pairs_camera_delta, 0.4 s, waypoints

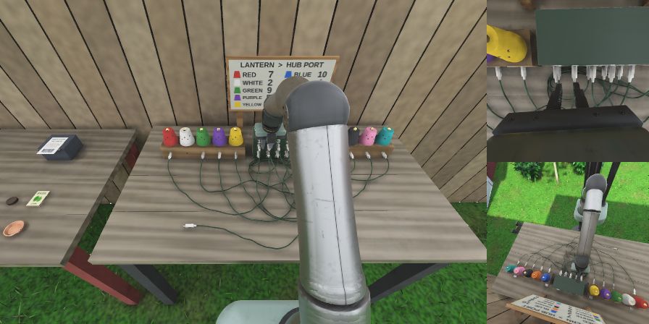R 97 -69 876, -2 50 87, 100 -6 6, 22. Base. Head 0 46. Camera 704, 0 -70 -72

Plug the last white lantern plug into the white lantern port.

position x=-100 y=+73 z=-79 rotation rx=+1.4 ry=-19.7 rz=-19.6 | base forward=+0 left=+0 turn_left=+0.0
